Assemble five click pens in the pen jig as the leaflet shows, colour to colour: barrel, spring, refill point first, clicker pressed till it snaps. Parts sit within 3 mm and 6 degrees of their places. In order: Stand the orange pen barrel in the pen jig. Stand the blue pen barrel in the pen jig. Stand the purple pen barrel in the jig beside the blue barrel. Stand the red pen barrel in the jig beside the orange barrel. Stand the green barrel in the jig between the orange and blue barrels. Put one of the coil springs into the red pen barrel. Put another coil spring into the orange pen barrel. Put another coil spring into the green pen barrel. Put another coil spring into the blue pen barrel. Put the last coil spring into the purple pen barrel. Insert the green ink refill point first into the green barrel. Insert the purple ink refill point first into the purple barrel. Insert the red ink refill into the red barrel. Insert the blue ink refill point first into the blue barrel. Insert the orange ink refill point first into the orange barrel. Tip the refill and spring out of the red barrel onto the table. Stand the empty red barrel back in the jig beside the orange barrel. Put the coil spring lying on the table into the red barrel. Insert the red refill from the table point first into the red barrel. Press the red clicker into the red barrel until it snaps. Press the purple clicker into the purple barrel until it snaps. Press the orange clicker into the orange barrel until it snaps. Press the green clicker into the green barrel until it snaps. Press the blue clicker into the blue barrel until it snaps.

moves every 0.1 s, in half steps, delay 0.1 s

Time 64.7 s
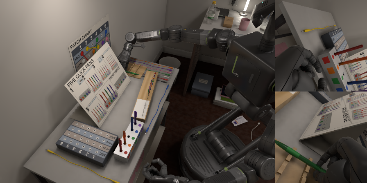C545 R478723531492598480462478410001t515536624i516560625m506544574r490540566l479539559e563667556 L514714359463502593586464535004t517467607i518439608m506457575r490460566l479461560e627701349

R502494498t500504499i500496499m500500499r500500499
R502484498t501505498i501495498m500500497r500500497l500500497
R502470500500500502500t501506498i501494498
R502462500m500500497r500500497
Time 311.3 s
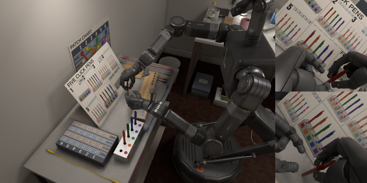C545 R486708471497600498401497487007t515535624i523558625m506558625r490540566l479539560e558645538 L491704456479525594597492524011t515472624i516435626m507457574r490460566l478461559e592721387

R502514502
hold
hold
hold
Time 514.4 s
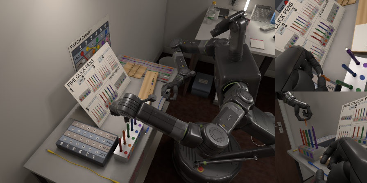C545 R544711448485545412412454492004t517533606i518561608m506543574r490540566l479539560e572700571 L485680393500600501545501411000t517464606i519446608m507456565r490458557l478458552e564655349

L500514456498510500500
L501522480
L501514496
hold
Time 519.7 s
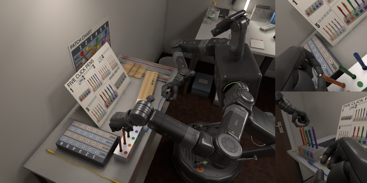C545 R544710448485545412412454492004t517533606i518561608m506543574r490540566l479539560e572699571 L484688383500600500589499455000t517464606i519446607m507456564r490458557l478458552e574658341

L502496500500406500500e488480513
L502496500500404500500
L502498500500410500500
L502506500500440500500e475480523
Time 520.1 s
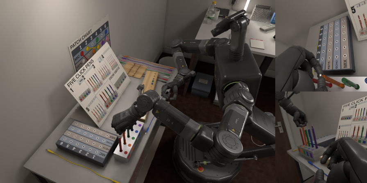C545 R544711448485545412412454492004t517533606i518561608m506543574r490540566l479539560e572699571 L484688383500600500599500517000t517464606i519446607m507456564r490458557l478458552e572655342

L504512503
L504510501
hold
hold
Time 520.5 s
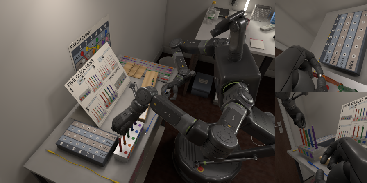C545 R544711448485545412412454492004t517533606i518561608m506543574r490540566l479539560e572700571 L484690383500600500591500542000t517464606i519446607m507456564r490458557l478458552e569653345

hold
hold
L502502502t500498499i500502499
L502506502t500501500i500501500
Li500499500
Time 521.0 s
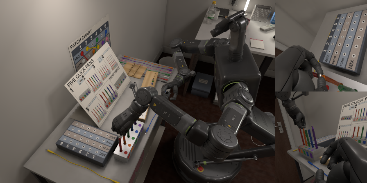C545 R544711448485545412412454492004t517533606i518561608m506543574r490540566l479539560e572700571 L484691383500600500591500542000t517464606i519446608m507456564r490458557l478458552e569653345

Lt500502500i500498500
Lt500502500i500497500
Lt500503500i500497500
Lt500505500i499492500m500501504r500500502l500501502
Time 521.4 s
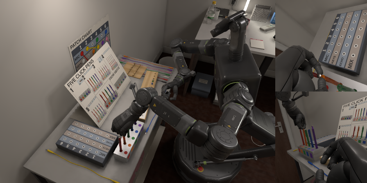C545 R544711448485545412412454492004t517533606i518561608m506543574r490540566l479539560e572700571 L484692383500600500591500542001t517466606i519445607m507456564r490458557l478458552e569653345

Lt501502500m500500506r500500504l501502505
Lm500500506r500500504
L502494502m500500505r500502506l500500503
L502478502m500500504r500502504l500500502
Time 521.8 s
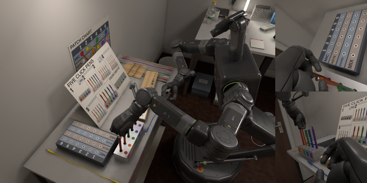C545 R544711448485545412412454492004t517533606i518561608m506543574r490540566l479539560e572700571 L484692383500600500591500542009t517470606i518437608m507456570r490458561l479460556e569653345

L505460507r500501503l500500502
L512460530500504502500l501501502
L522470560500508500500r500500501
L530484587500512500500
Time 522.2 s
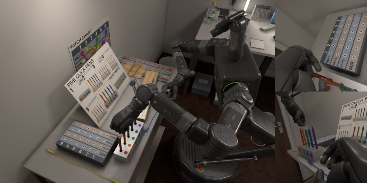C545 R544711448485545412412454492004t517533606i518561608m506543574r490540566l479539560e572700571 L485686385500600500591500541008t518470606i518436608m507456574r490460565l479460559e569652346

L536486604500516500500e476476527
L539490614500518500500e471474532
L541490615500518500500e469472538
L541492615500518500500e466472544
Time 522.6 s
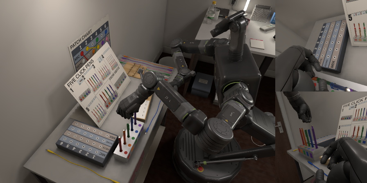C545 R544711448485545412412454492004t517533606i518561608m506543574r490540566l479539560e572700571 L491684404500600500595500532008t518470606i518436608m507456574r490460566l479461560e565648350

L541492615500518500500
L539492614500516500500
L541494615500516498500
L541502615500518498500e461476565
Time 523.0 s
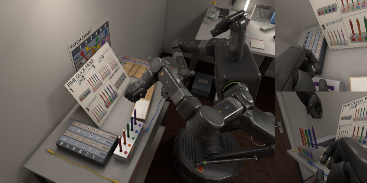C545 R544711448485545412412454492004t517533606i518561608m506543574r490540566l479539560e572700571 L498683423499600500598501522008t518470606i518436608m507456574r490460566l479461560e557642360

L539508612500518500500e462478570
L539518612500518500500e461484575
L539526610502518500500e463490576
L540534608502518500500
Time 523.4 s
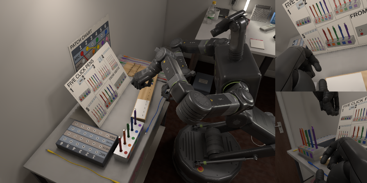C545 R544711448485545412412454492004t517533606i518561608m506543574r490540566l479539560e572699571 L507685449500600499600500509008t518470606i518436608m507456574r490460566l479461560e550638374

L538536608502516500500
L538538608500516500500
L538536608500518500500e473506595
L538536608502518500500e479506594
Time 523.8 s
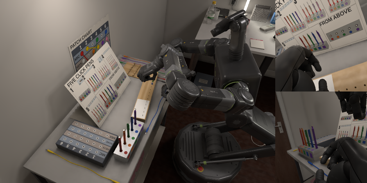C545 R544711448485545412412454492004t517533606i518561608m506543574r490540566l479539560e572699571 L514692470500600499600500497008t518470606i518436608m507456574r490460566l479461560e543638390

L538536606502518500500
L538536604502518500500
L537542598500518500500
L525556568500514500500
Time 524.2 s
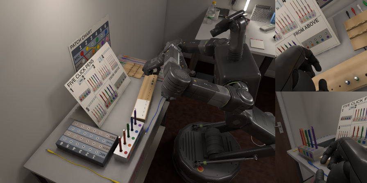C545 R544710449485545412412454492004t517533606i518561608m506543574r490540566l479539560e572700571 L520699489500600500599500487008t518470606i518436608m507456574r490460566l479461560e539640409

L513566534502512500500e490534531
L505558507
L502540498
L503520496
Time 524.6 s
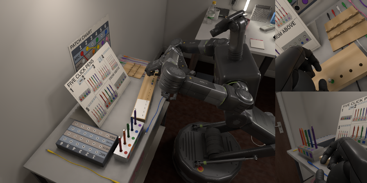C545 R544711449485545412412454492004t517533606i518561608m506543574r490540566l479539560e571700571 L525710501500600499597500477008t518470606i518436608m507456574r490460566l479461560e537647418

L502506498
hold
hold
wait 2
L501498496
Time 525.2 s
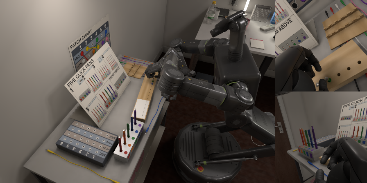C545 R544711449485545412412454492004t517533606i518561608m506543574r490540566l479539560e571700571 L525714501500600500597500477008t518470606i518436608m507456574r490460566l479461560e537648418

hold
L501498496
hold
hold
hold
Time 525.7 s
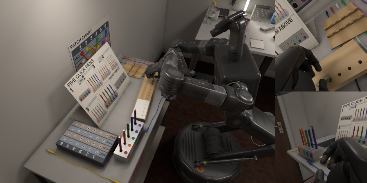C545 R544711449485545412412454492004t517533606i518561608m506543574r490540566l479539560e571700571 L524714501500600500597500477008t518470606i518436608m507456574r490460566l479461560e537648418

L502512498
L503528496500502502500
L503536496
L502532498
L502518500
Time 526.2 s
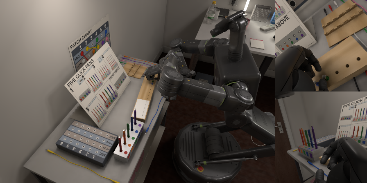C545 R544711449485545412412454492004t517533606i518561608m506543574r490540566l479539560e571700571 L525719500499600500597500476008t518470606i518436608m507456574r490460566l479461560e536651418

hold
hold
hold
L500498498500498498500t500495500i500505500
L500500498
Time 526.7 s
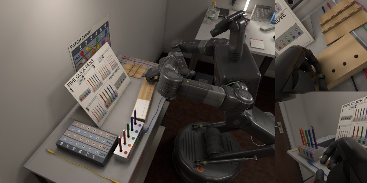C545 R544711449485545412412454492004t517533606i518561608m506543574r490540566l479539560e571700571 L525722501499600500597501476008t518470606i518436608m507456574r490460566l479461560e536653419

Li500505500
Li501505500
Lt500499500i501505500
Lt500498500i501505500
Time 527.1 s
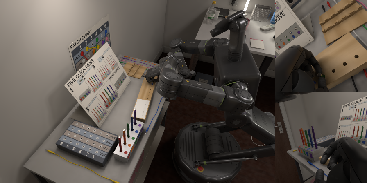C545 R544711449485545412412454492004t517533606i518561608m506543574r490540566l479539560e571700571 L524722500500600500597500477001t518465606i518442608m507456574r490460566l479461560e536653419

Lt500501500i500501500
L502498498t500499498i500502498m500500498r500500498l500500498
Lt500498498m500500497r500500497
L502496498t501495498i501504498m500500497l501500497
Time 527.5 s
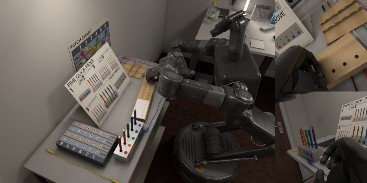C545 R544711449485545412412454492004t517533606i518561608m506543574r490540566l479539560e571700571 L525722500500600500597500477000t517466606i519445608m507456574r490460566l479461559e536653419

L502484498m500500497r500500497
L502470498m500500497r500500497l501499498e505482497
L502464498m500500497l500500498e506474497
L502462498t500497499m500500497r500500497l500500498
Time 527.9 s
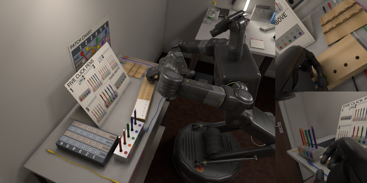C545 R544711449485545412412454492004t517533606i518561608m506543574r490540566l479539560e572700571 L525720500500600500597500477000t518464606i519446607m507456569r490460562l479461556e536651418

L500460498500502500500m500500497l500500498
L499454496500506500500
L490446483500512500500m500500498r500499499l500499499
L478440467500516500500
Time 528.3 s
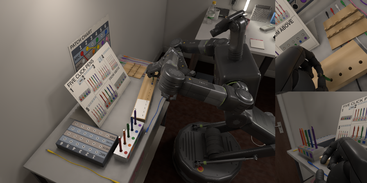C545 R544711449485545412412454492004t517533606i518561608m506543574r490540566l479539560e572700571 L524712500500600500597500475000t518464606i519446608m507456566r490460559l479460553e537647417

L460446440500520500500
L444456420502524500500r500499499l500499499e511492390
L434462404502526500500
L434460404500526500500
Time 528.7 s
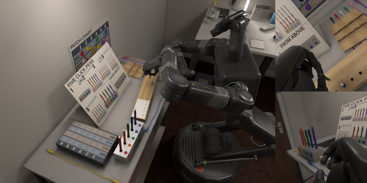C545 R544711449485545412412454492004t517533606i518561608m506543574r490540566l479539560e572700571 L519703493500600500594500465000t517464606i519446608m507456565r490459558l478459553e538644401

L436460404500524500500
L434460404500526500500
L436462404500526500500
L439462403500526500500e527516433
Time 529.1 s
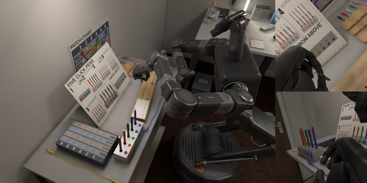C545 R544711448485545412412454492004t517533606i518561608m506543574r490540566l479539560e572700571 L504694471500600500585500447000t517464606i519446608m507456564r490458558l478459552e543647381

L447464398500526500500e531514436
L456466393500526502500
L471472389500526502500
L484476385500526500500
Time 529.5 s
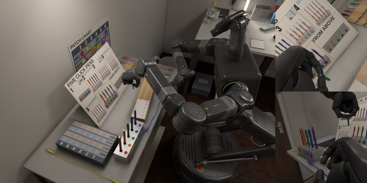C545 R544711448485545412412454492004t517533606i518561608m506543574r490540566l479539560e572699571 L492688451500600501574500433000t517464606i519446608m507456564r490458558l478459552e549650367

L492480382498526500500
L496480380498526500500e539516451
L498480383500526500500
L500480383500526500500
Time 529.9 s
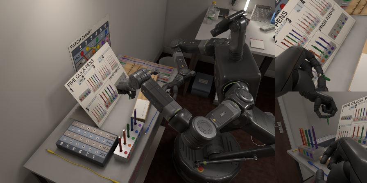C545 R544711448485545412412454492004t517533606i518561608m506543574r490540566l479539560e572699571 L489684428500600500561500421000t517464606i519446608m507456564r490458558l478459552e557655355

L500482383498526500500
L499482387498526500500
L499488401500522500500
L499498419500518500500e507502493
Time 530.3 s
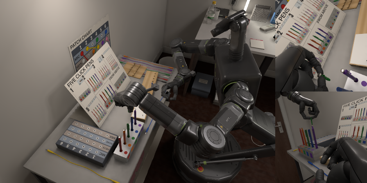C545 R544711448485545412412454492004t517533606i518561608m506543574r490540566l479539560e572699571 L489681407500600500548500412000t517464606i519446608m507456564r490458558l478459552e562658349

L501512452498512500500e503502496
L501520478e503506496
L503516496t502497499r500499499e500506498
L502506500
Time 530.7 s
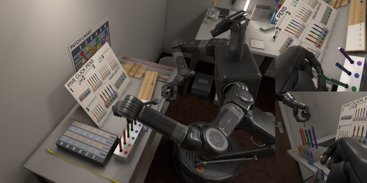C545 R544711448485545412412454492004t517533606i518561608m506543574r490540566l479539560e572700571 L488682393500600501538500408000t517464606i519446608m507456564r490458558l478459552e564659348

hold
hold
hold
hold
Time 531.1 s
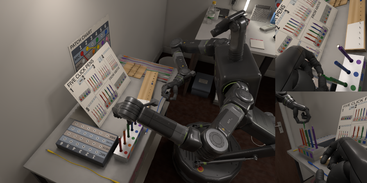C545 R544711448485545412412454492004t517533606i518561608m506543574r490540566l479539560e572700571 L488684392500600500538500408000t519464606i519446608m507456564r490458557l478459552e564660347

hold
L503496506
hold
hold
hold
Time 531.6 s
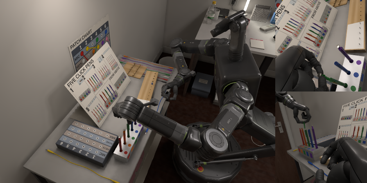C545 R544711448485545412412454492004t517533606i518561608m506543574r490540566l479539560e572700571 L488684393501600500538500408000t519464606i519446608m507456564r490458557l478459552e564660348

L504498503501500506500
L504498503503500510500
L504498501503500510500
L504498501503500508500
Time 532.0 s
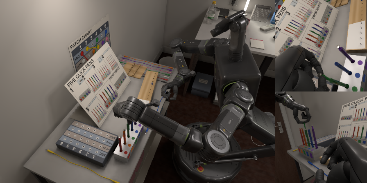C545 R544711448485545412412454492004t517533606i518561608m506543574r490540566l479539560e572700571 L488684393497600501538502408000t519464606i519446608m507456564r490458557l478459552e565660346

L502504502
L502512502
L502520502
L504524501
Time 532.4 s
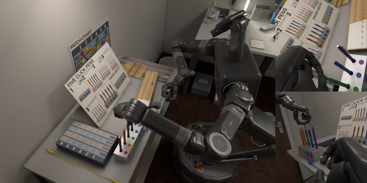C545 R544711448485545412412454492004t517533606i518561608m506543574r490540566l479539560e572700571 L488686393493600502538504408000t519464606i519446608m507456564r490458557l478459552e567662345

L504526501
L502528500
L502526502
L502522502
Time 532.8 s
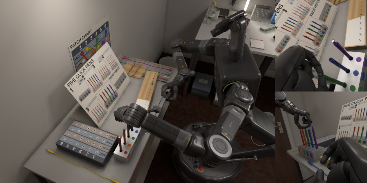C545 R544711448485545412412454492004t517533606i518561608m506543574r490540566l479539560e572700571 L488692393494600502538504408000t519464606i519446608m507456564r490458557l478459552e568664344

L504520503
L504526501498500500500
hold
Lt500498500i500503500
